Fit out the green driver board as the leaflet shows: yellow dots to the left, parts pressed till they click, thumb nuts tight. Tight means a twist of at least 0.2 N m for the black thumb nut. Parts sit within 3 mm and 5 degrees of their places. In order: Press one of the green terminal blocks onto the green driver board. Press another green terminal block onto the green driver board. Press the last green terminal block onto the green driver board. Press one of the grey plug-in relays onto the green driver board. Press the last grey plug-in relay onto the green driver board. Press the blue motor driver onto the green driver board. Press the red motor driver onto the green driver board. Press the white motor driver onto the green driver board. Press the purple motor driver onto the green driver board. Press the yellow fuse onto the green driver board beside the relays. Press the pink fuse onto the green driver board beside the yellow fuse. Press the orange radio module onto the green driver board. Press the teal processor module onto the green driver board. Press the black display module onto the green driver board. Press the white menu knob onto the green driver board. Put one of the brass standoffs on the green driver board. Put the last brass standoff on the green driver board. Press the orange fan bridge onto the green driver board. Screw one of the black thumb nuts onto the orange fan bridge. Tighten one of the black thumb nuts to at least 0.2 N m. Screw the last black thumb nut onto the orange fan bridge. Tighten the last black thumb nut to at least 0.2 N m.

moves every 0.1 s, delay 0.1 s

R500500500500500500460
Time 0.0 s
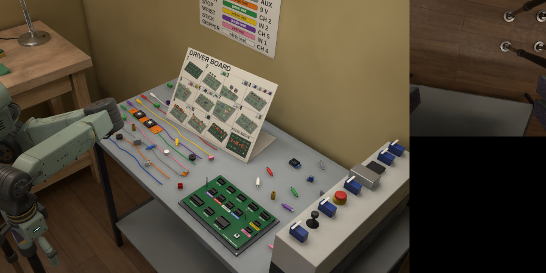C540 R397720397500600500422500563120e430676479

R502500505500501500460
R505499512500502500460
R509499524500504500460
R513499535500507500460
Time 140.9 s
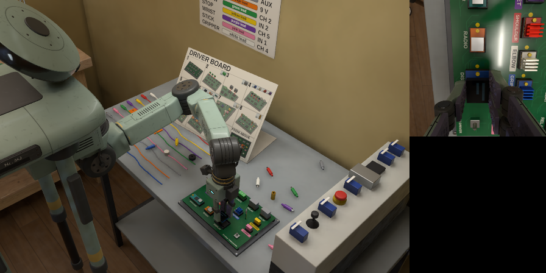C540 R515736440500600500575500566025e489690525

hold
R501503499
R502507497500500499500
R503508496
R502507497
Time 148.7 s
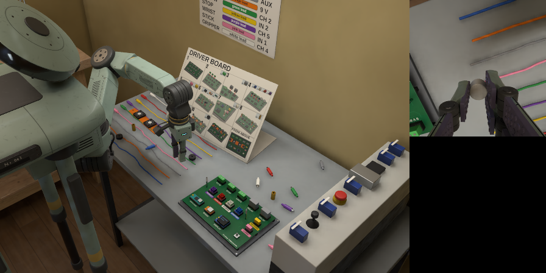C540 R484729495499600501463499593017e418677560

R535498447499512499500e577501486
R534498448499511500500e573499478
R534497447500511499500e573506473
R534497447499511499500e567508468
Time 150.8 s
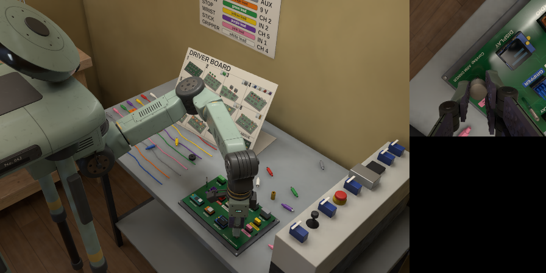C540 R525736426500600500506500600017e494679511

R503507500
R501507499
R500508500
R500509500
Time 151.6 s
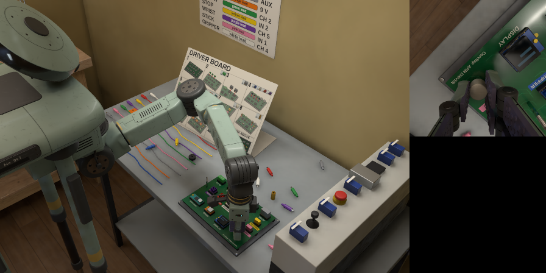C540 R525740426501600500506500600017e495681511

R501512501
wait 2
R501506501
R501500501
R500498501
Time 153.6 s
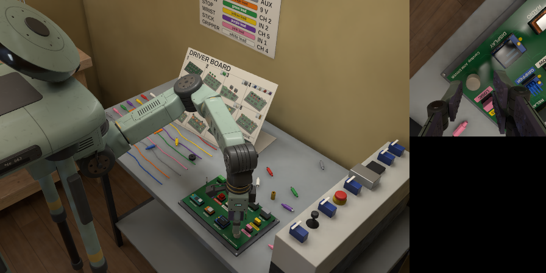C540 R523730429500600499504501600036e493678513

R465493546500490500500
R461501552500487501500e456495549
R459502553500486501500
R460502551501485501500
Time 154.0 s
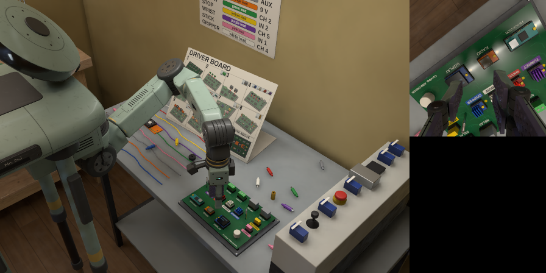C540 R509727450501600499488501599036e479674531

R460503551501484501500
R460502552500483501500
R459502552500483502500
R459502553500482502500
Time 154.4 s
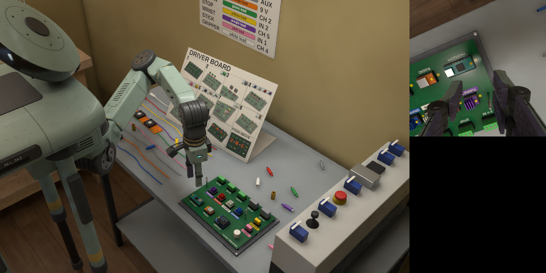C540 R494727472502600499465501594036e455676550

R459502552500482501500
R460502551501482501500e422517515
R459503552501482501500e418519507
R460502552500482501500e414511494
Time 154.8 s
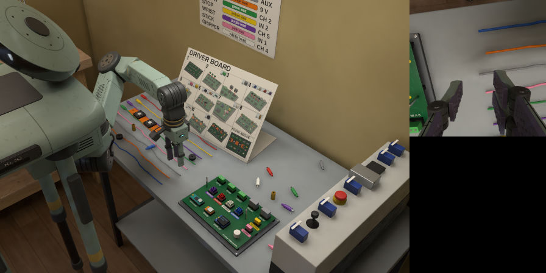C540 R475728498501600500439501580036e414686563

R460502552500482501500e407498480
R460502551501483501500e414495470
R460502551501483501500e422494462
R460502552500483501500e433501461
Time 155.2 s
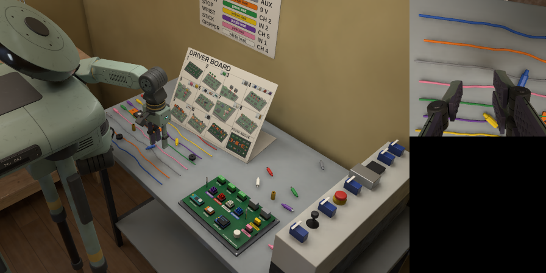C540 R461729518501600500423501564036e385686557

R460501552500484501500e443497458
R461501551501486501500e454498461
R459502552501486501500e463496462
R462503549500488501500e471494467
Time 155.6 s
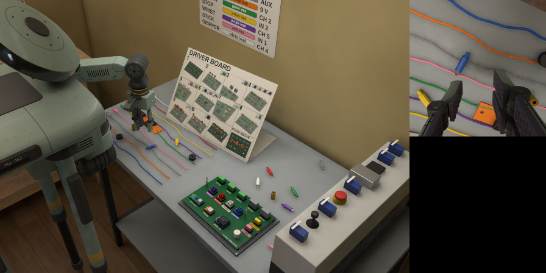C540 R446729540500600499411501545036e359686541

R465503546501490501500e480498476
R474508534501493500500e488507487
R484513521501496500500e493509494
R492513511
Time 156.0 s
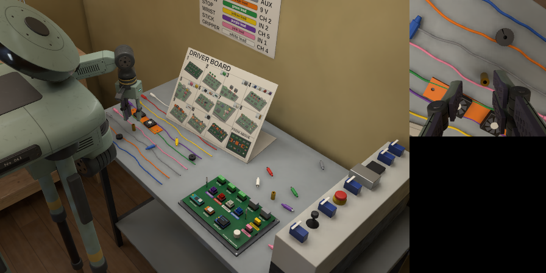C540 R433732558501600499406501533036e349686531

R497510505
R500506501
hold
hold
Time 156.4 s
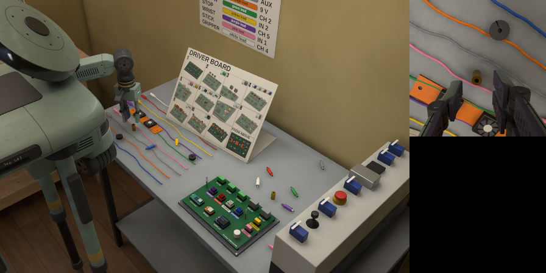C540 R432735560500600500405500532036e347689531

R500500500
R500501500500500500489
R500508500
R501515500
R501518500
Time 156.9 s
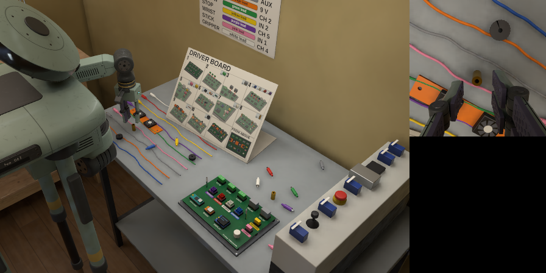C540 R432737560500600500405500532030e347689531

R501517500
R500510500
R500504500
hold
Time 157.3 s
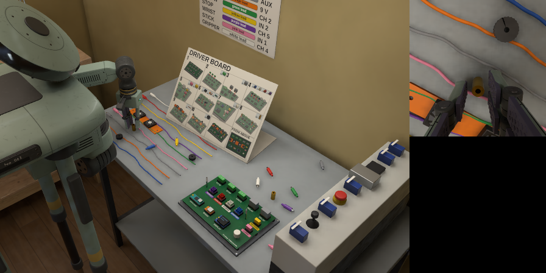C540 R432743560500600500405500532025e347693532

R500500500500500500475
hold
hold
hold
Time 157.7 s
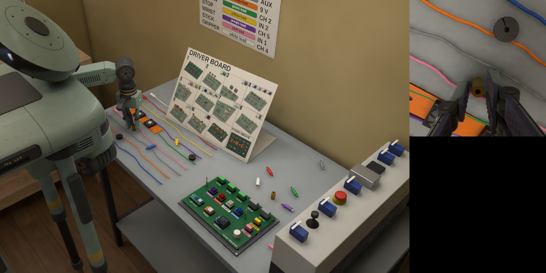C540 R432744560500600500405500532017e347693532

hold
hold
hold
hold
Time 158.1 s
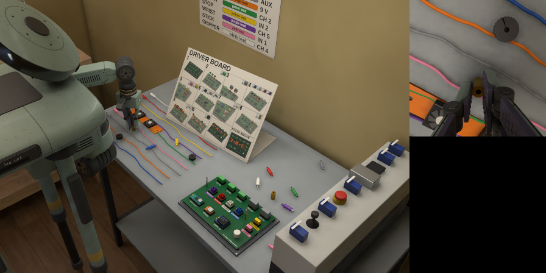C540 R432744560500600500405500532012e347693531

hold
hold
R502491497
R506483493500501500500
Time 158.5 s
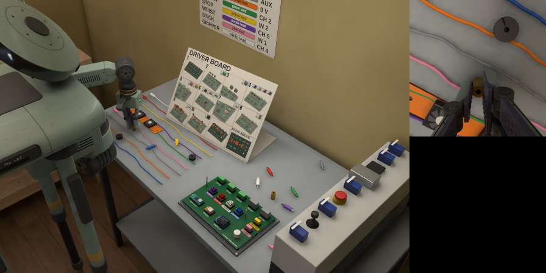C540 R432743559500600500405500532011e347693531

R516479483500505500500
R527479472500510500500
R536483463500515500500
R540489458499519500500e529483525
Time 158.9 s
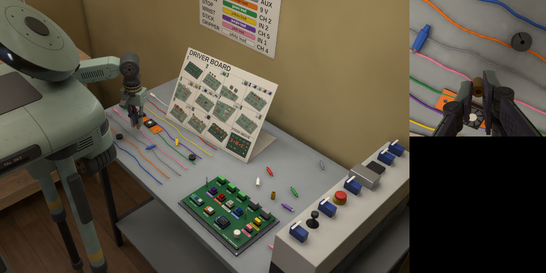C540 R440734550500600501409500542011e351688535

R542491455499522500500
R542491455499523500500
R542491454499525499500
R543491454499526499500e555483528
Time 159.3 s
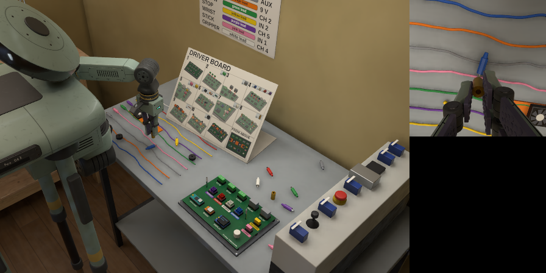C540 R458730530499600501428499569011e367680546

R543491455499526499500e561481523
R543490455499526500500e571492526
R543490455499525500500e578501524
R543491455499525499500
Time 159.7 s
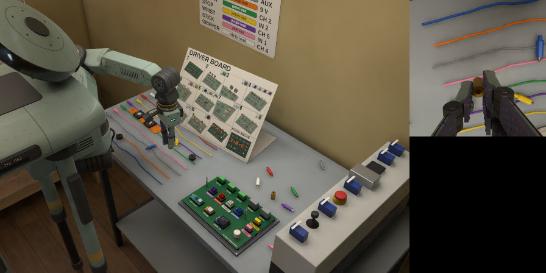C540 R477725507499600500463499593011e404674558

R543491455499524499500e577496505
R542491455499522499500e579503500
R540493458500519499500e573501492
R538495461500516499500e562495485
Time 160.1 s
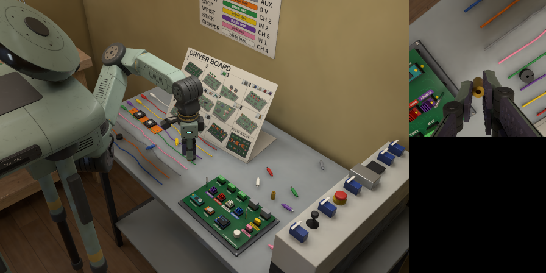C540 R492722489499600500492500600011e429673558

R529500469500511499500e545495485
R519507480499506499500e528500490
R511510490e516507497
R505509496e510511501
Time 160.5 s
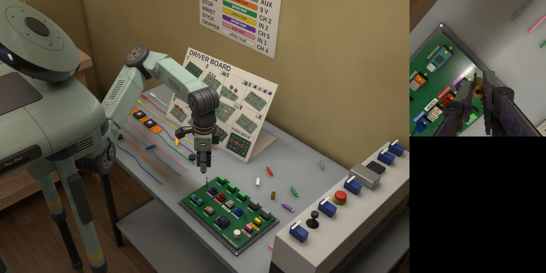C540 R502723477500600500507500600011e450671551

R501505499500500500500e505508501
R500502500
hold
hold
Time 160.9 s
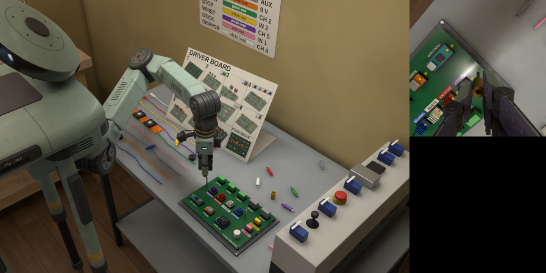C540 R503725477500600500507500600011e453674551

R502502500
R504504500501500499500
R504505500
R503506500
R501507500
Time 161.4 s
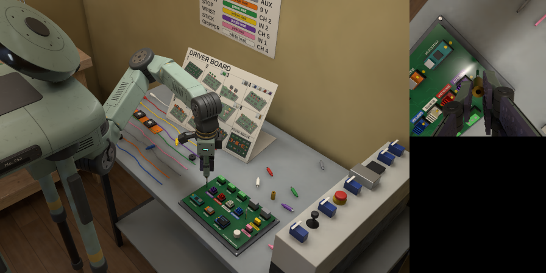C540 R504726477500600501507499600011e453675551

R500508500
R500507500
R500505500
R500503500
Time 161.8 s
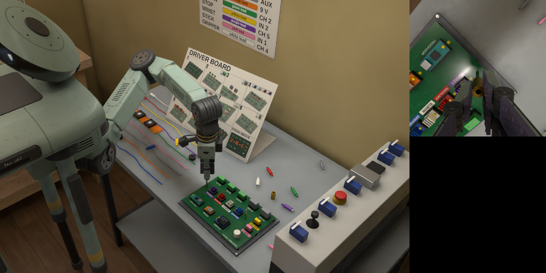C540 R504730477501600501507499600011e454676551

hold
hold
hold
R500501499
R499503499
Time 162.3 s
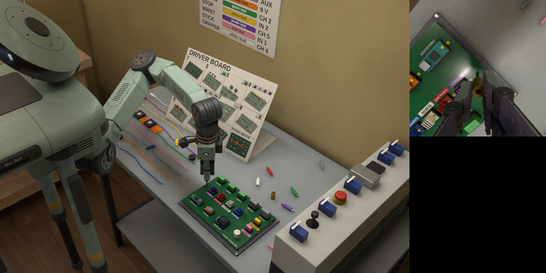C540 R504730477501600501507499600011e454676551

R499505499
R500506500
hold
hold
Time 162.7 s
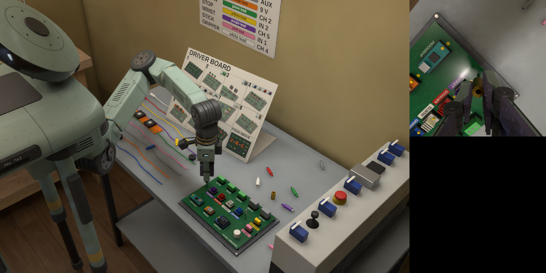C540 R504732476501600501507499600011e454677551

R500497500
R500489500
R498483500
R496483500
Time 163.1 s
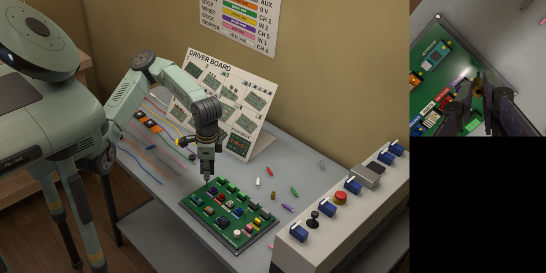C540 R504729476501600501507499600011e454676551

R497490500
hold
hold
R501502500
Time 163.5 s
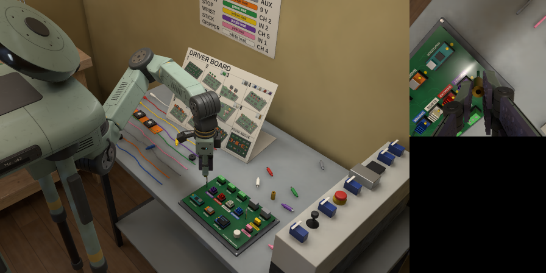C540 R503725476501600501507499600011e453674551

R502503500
R502505500500500501500
R502506500
R502507500
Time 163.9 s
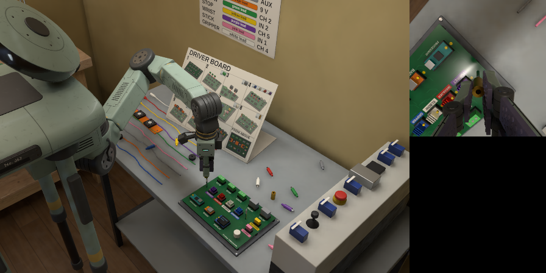C540 R504727476500600501507499600011e454675551

R500508500
R499507500
R500505501
R500503500
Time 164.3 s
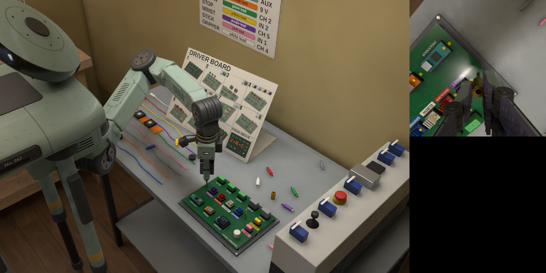C540 R504730476500600501507499600011e454676551

hold
hold
hold
R500501500
R500503501
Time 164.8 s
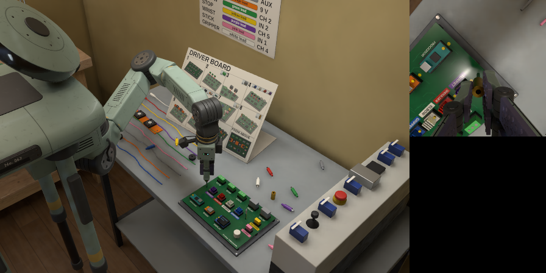C540 R504730476500600501507499600011e454677551

R500505501
R500506500
hold
hold
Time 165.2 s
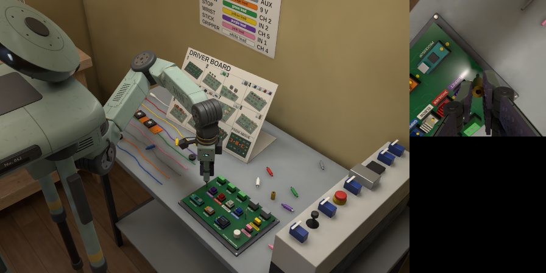C540 R504732476500600501507499600011e454677551

R500496500
R500488500
R498483500
R496484500
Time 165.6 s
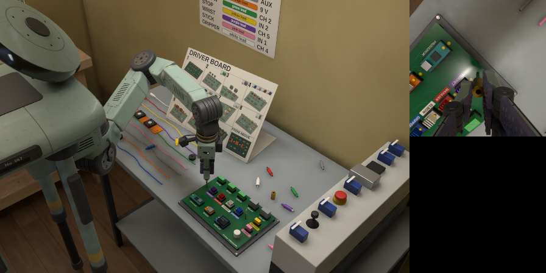C540 R504728476500600501507499600011e454676551

R496490500
hold
hold
hold
R502502500
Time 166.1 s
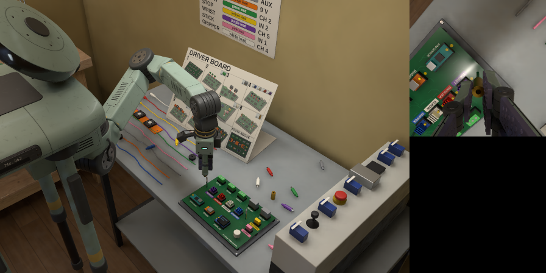C540 R503725476500600501507499600011e453675551

R504505499
R504506499
R503506500e501498499
R501507500e500498499
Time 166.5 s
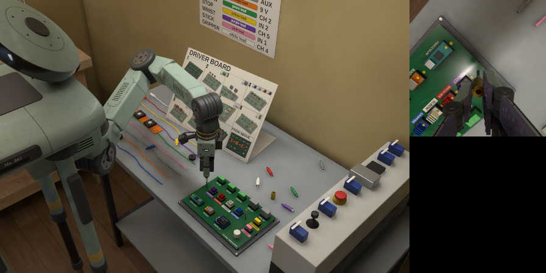C540 R504727476499600501507499600011e454675550

R500508500e500501500
R500508500e501503500
R500505500e501504501
hold
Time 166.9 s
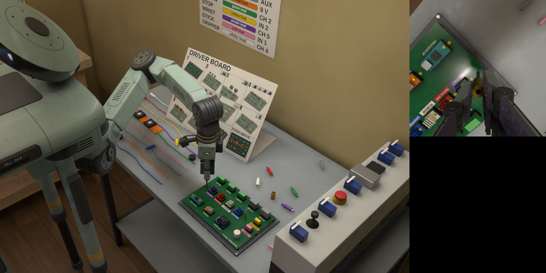C540 R504730476500600501507499600011e454675551

R500501500
hold
hold
R499501500
R499503500
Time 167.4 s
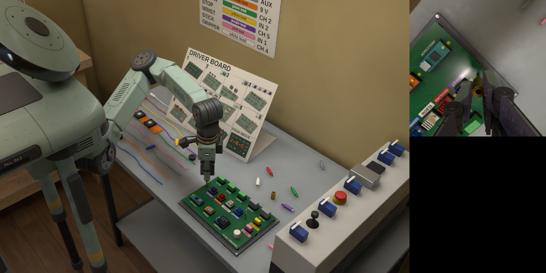C540 R504731476500600501507499600011e454676551

R499505500
R500506500
hold
hold
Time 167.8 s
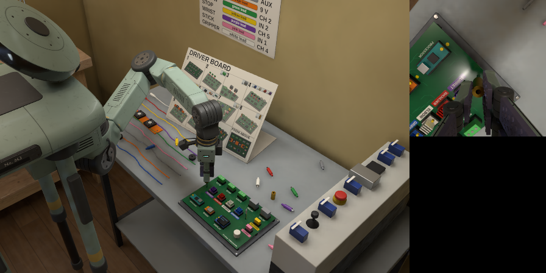C540 R504733476500600501507499600011e454677551

hold
R500504501
R500509501
R500511500
R499511499
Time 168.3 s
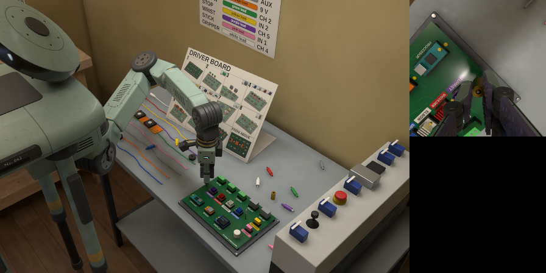C540 R504735477500600501507499600011e455678551

R500509500
R500507500
hold
hold
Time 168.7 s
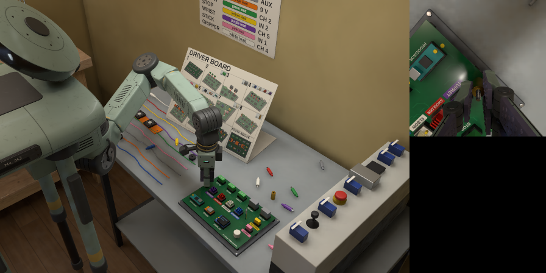C540 R504738476500600501507499600011e455680552

R500501500501500500511
hold
R500500500
hold
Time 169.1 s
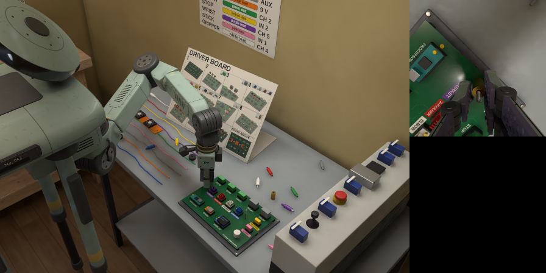C540 R504739476500600502507498600019e456679552

hold
hold
R500491500500500500513
R501482500500499500500
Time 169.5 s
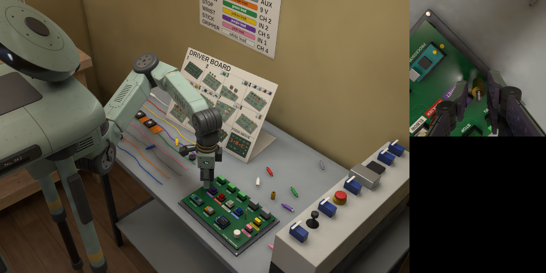C540 R504738476500600502507498600023e455679552

R508472499500493500500
R517469498500486500500
R531480496499474500500e521495487
R543496495499464500500e529500484
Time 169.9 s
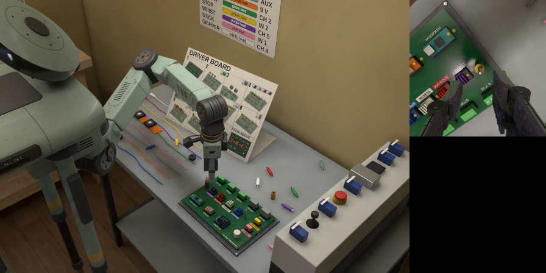C540 R509727476500600501492499600036e456674549

R547504495500460500500e533508484
R544504495500458499500e530506483
R542504495500458499500e525500482
R541503496500459499500
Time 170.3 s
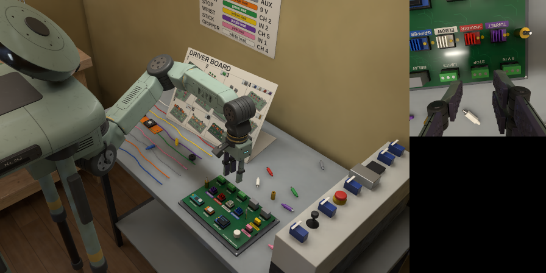C540 R528728473499600500437499578036e469676542

R543503495500458499500e525504480
R544504495500459499500e527510480
R544505495500462499500e526506477
R542505496501467498500e523502476
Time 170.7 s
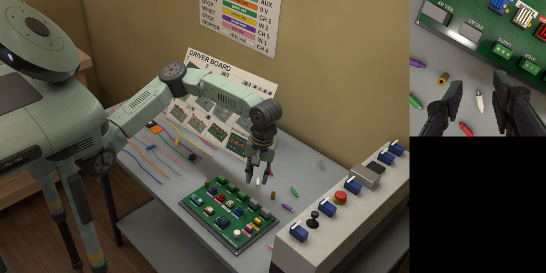C540 R546729470498600499404499528035e479677532

R532510496501477498500
R520515498500487499500
R510514500500494499500
R504511500
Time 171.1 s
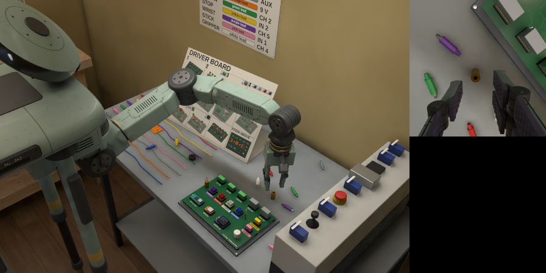C540 R558733468499600500400499498036e487679524

hold
hold
hold
R499508500500501500489
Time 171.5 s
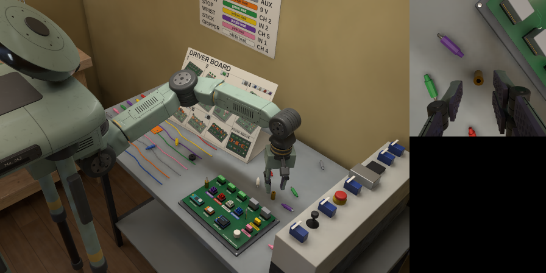C540 R558735468500600500400500498036e487680523

R499516500
R499520500
R500518500501500499500
R500510500
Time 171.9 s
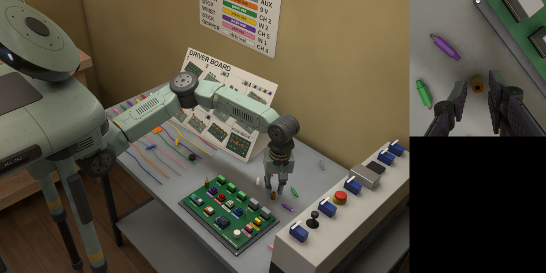C540 R558742468500600500400500498024e488683524

hold
R500500500
R500500500499500500475
hold
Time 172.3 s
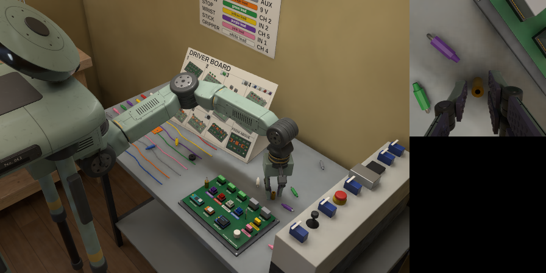C540 R558743468501600501400501498025e488683525

hold
hold
hold
hold
